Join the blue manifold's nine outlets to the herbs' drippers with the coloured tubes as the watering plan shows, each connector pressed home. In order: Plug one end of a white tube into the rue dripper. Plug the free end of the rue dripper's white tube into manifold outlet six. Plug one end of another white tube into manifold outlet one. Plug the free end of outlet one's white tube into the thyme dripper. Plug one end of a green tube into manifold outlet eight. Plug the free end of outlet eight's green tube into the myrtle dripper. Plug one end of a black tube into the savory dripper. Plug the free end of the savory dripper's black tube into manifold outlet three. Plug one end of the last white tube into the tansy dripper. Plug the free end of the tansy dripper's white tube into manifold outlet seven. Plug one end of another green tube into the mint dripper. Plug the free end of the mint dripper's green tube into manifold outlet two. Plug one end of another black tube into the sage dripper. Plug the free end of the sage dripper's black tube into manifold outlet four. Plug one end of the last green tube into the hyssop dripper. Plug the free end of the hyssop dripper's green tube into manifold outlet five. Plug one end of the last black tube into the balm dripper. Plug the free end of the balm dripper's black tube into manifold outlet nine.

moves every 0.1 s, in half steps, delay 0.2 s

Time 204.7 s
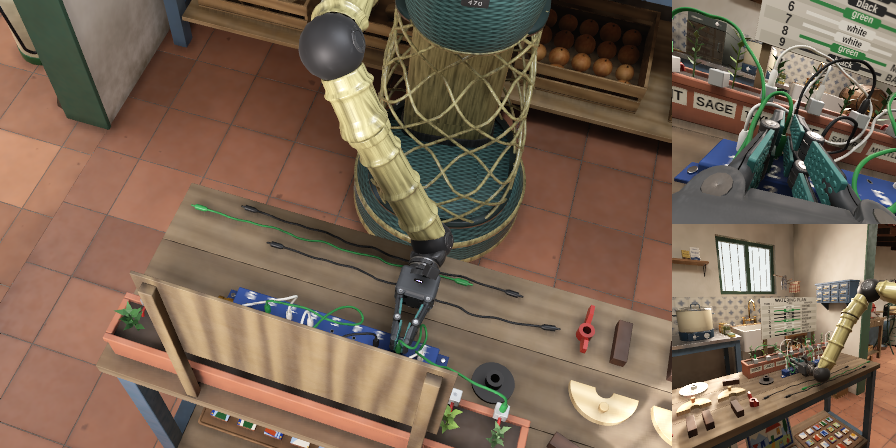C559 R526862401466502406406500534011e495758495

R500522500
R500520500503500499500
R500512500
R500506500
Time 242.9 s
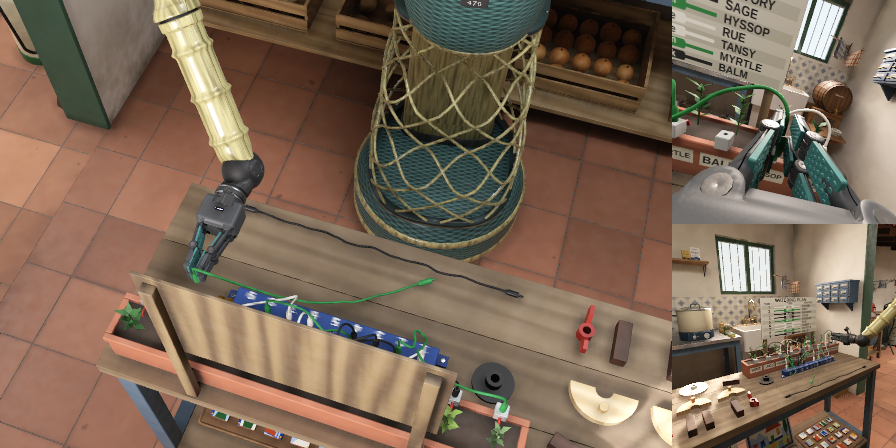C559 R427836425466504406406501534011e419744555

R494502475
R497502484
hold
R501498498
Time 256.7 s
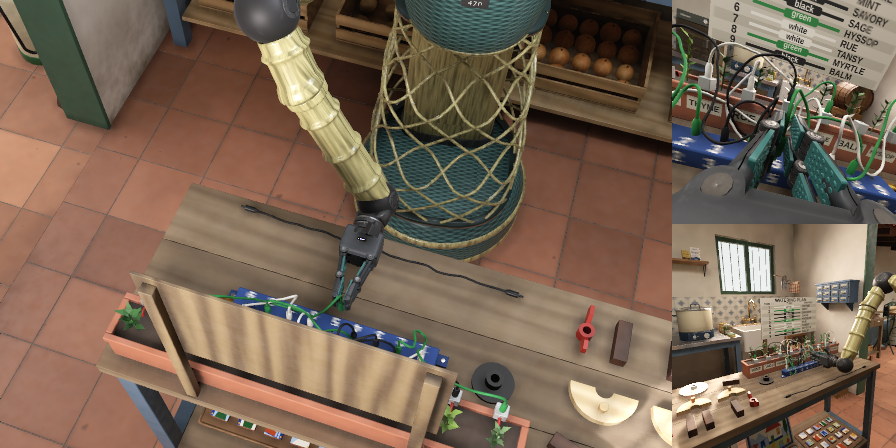C559 R497855418466503406406500534011e467748508

R492504482
R495502490
hold
hold
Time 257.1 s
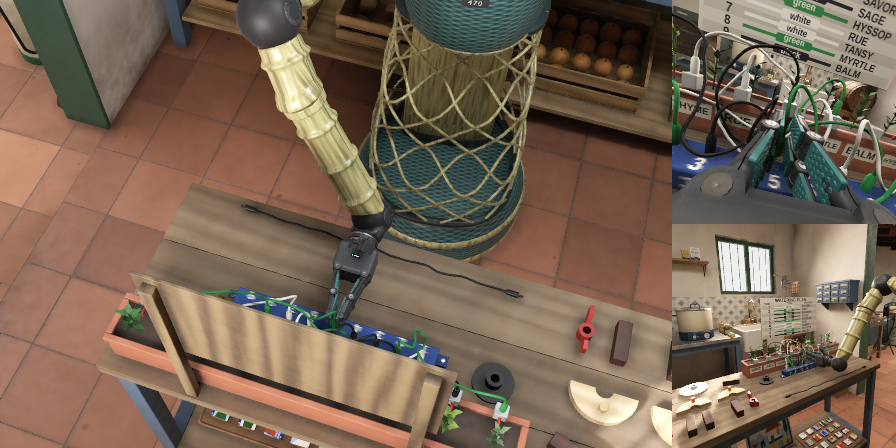C559 R495857413466504406406500534011e468750507

hold
hold
R496504501
R491510501
R493512502
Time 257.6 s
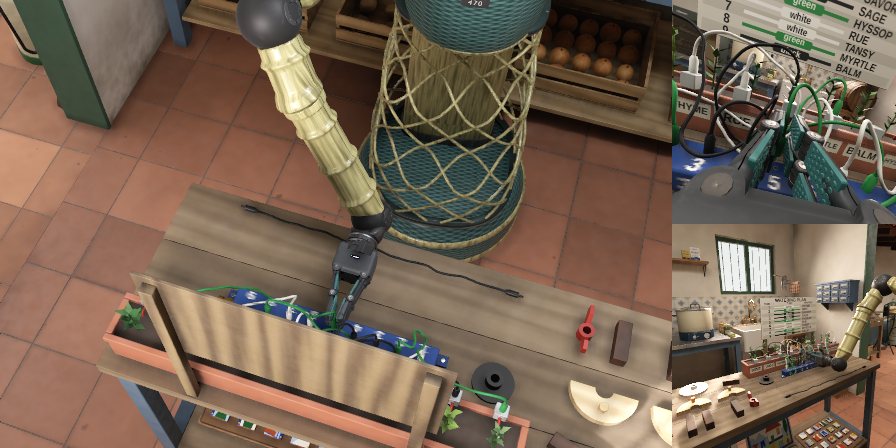C559 R494857413466504406406500534011e467750507

R499512502
R502514501
R500514500
R500510500
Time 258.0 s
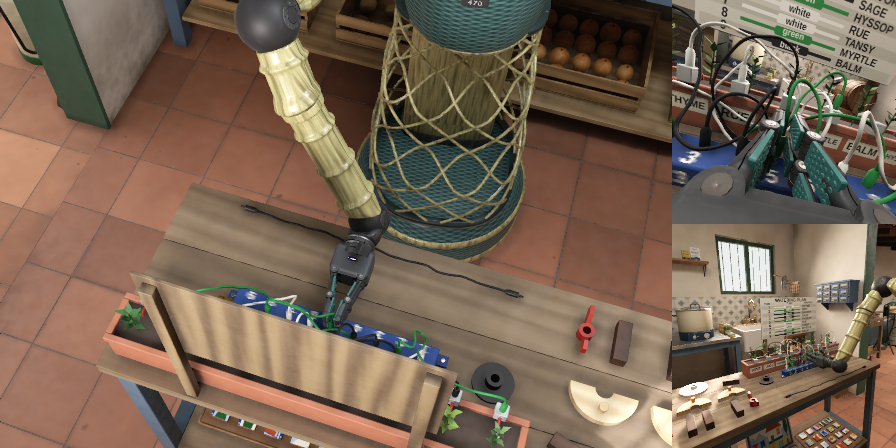C559 R493860413466504406406500534011e467753507

hold
hold
hold
R500510500
R500516500
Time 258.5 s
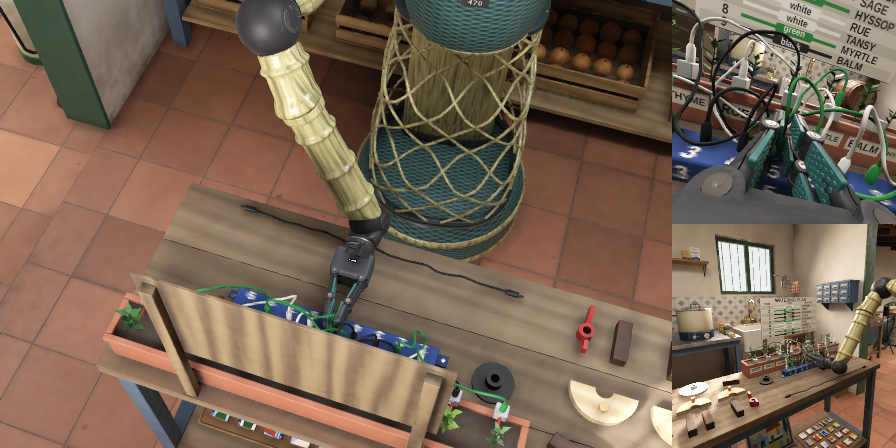C559 R493861413466504406406500534011e467754507

R500520500
R500522500
hold
hold
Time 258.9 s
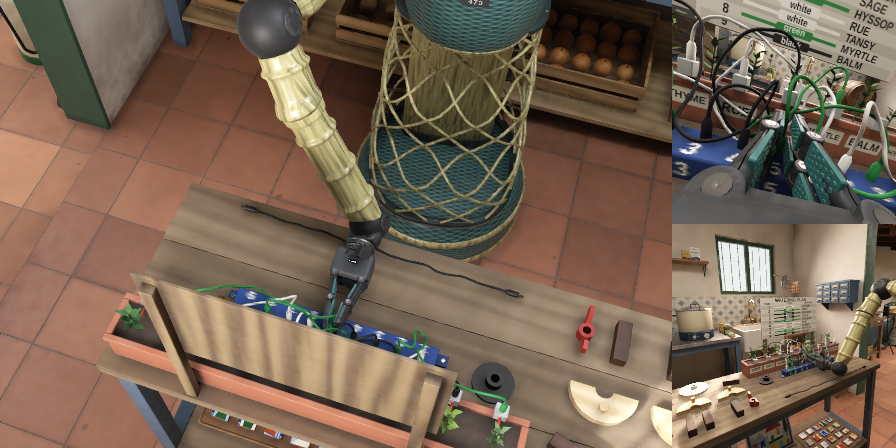C559 R493863413466503406406500534011e467756506

R501506498
R501500498e504494499
hold
hold
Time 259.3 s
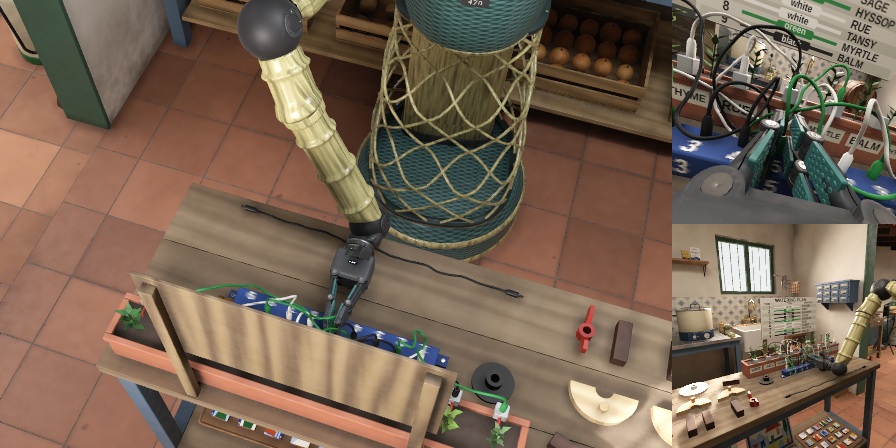C559 R493863413466503406406500534011e468755506

hold
R500500500501500498533
hold
R501498498500500500500
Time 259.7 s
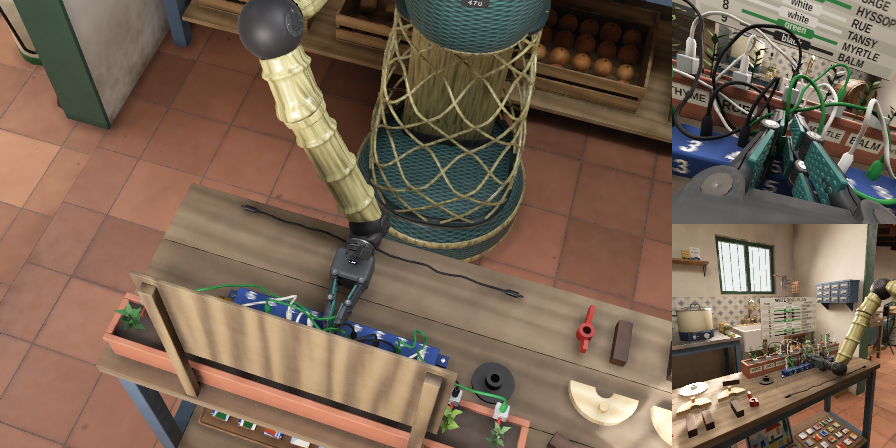C559 R493863413466504406406500534013e468755506

R500498500
hold
hold
R504498512
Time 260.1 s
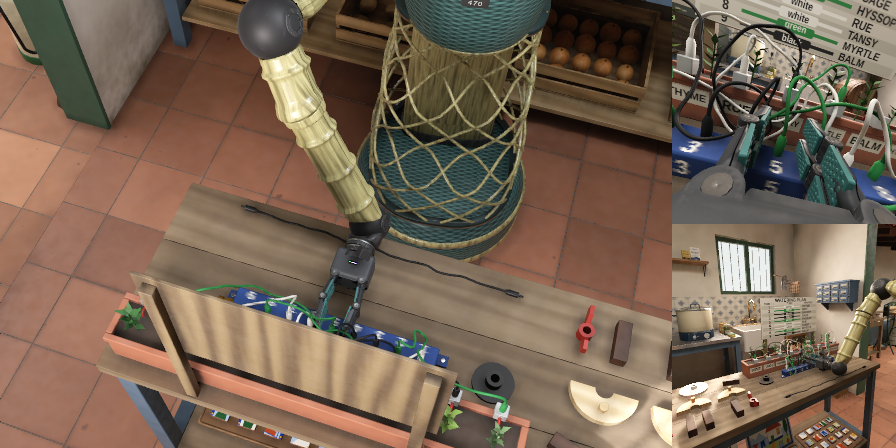C559 R493863413466504406406500534044e468755506

R513496535
R522492555504496501500
R526488569511492506500e498458512
R525486565518486509500e501444515
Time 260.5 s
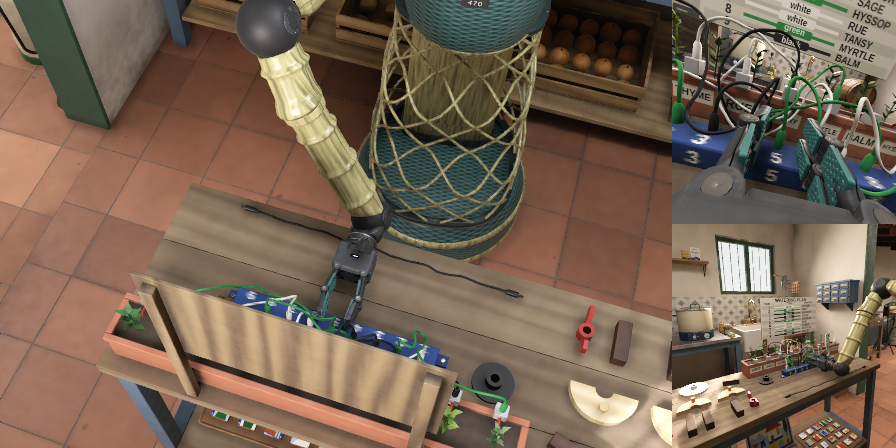C559 R496862420467505406406499533044e466753507

R521484546524480511500e503430520
R515482533527478514500
R514478531529478515500
R514474531529478513500
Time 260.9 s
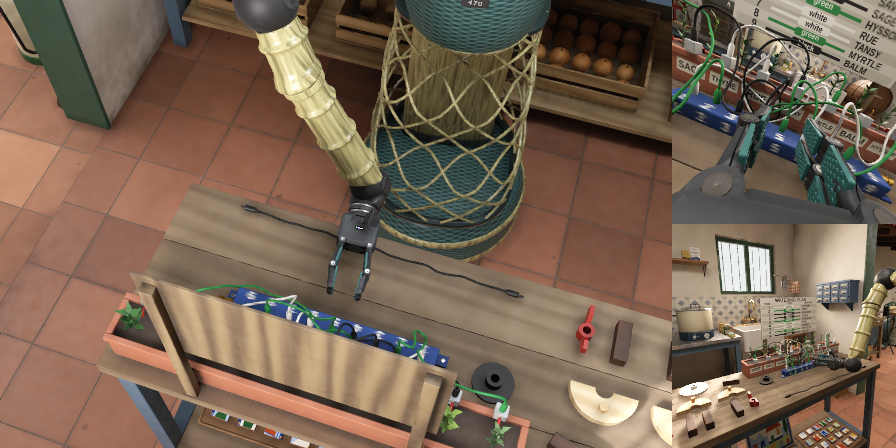C559 R500859431477516404403489521044e467743510

R514470533527478512500
R513464535527478512500
R512462536529478513500e525402548
R507462539529478515500
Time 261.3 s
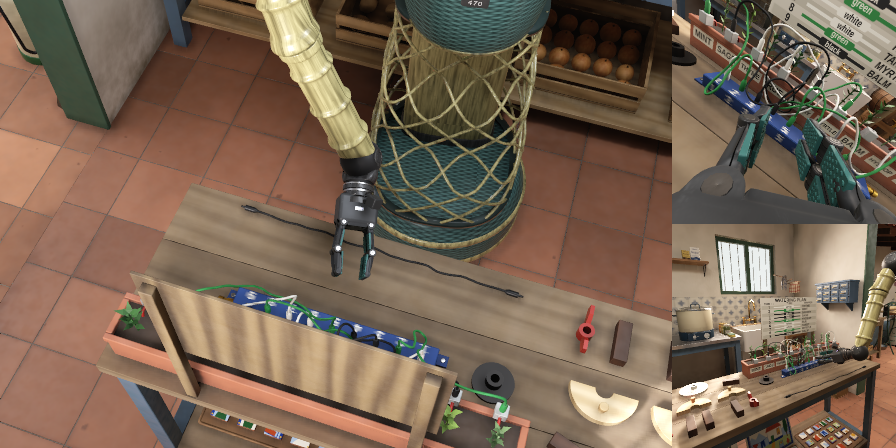C559 R503853438490534407403476501044e468725517

R501462543529478515500
R486468544529478513500
R466478545529478513500
R454486545529478513500e493444561
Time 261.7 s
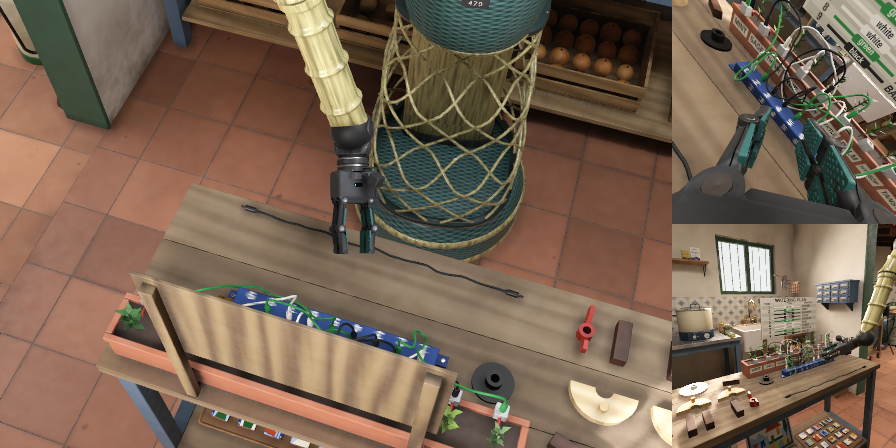C559 R503844448502555417408468477044e472701532

R446492544529478513500
R442494543531478514500
R439496544529478513500
R437496543529478515500
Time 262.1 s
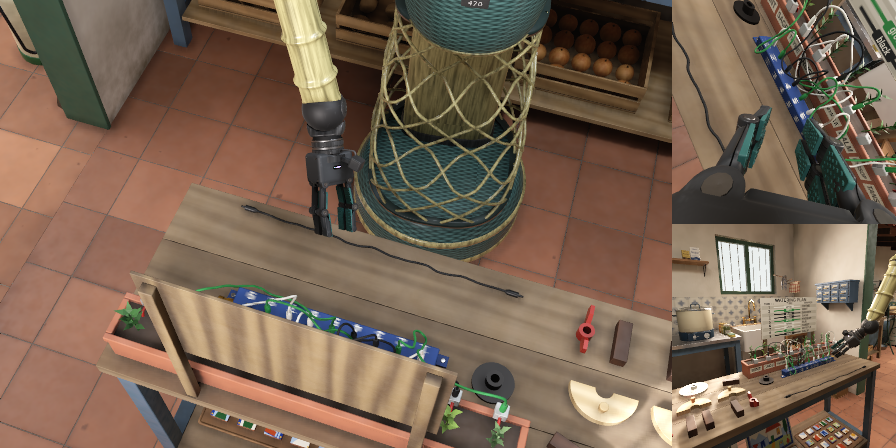C559 R491842458508572432418466454044e468691545

R437496545529478515500
R434494546529480513500
R433494548529480513500
R429496549529478515500
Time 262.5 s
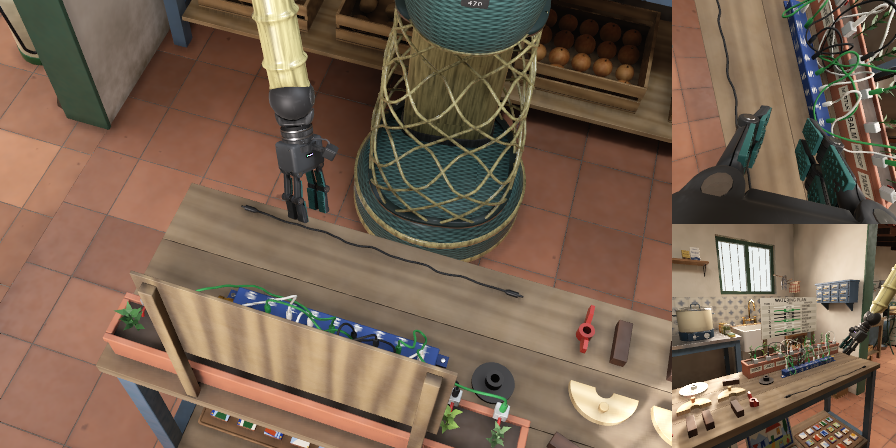C559 R477841468510586450430470435044e462686556

R429496549529478515500
R428496550531478515500e481496527
R426496552531478515500e484498522
R429508549529478515500
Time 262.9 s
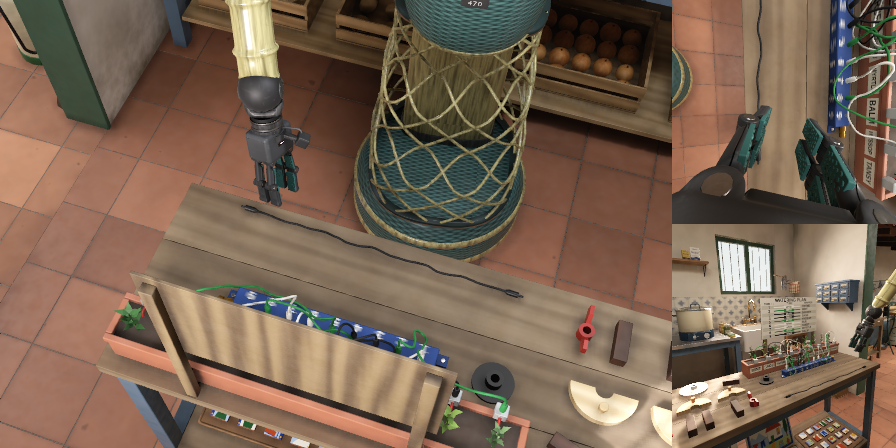C559 R462840480508595471445480419044e457685564

R437532543529478515500
R457554529527480514500
R478570513525484513500e518538421
R492568504518488509500e517540423
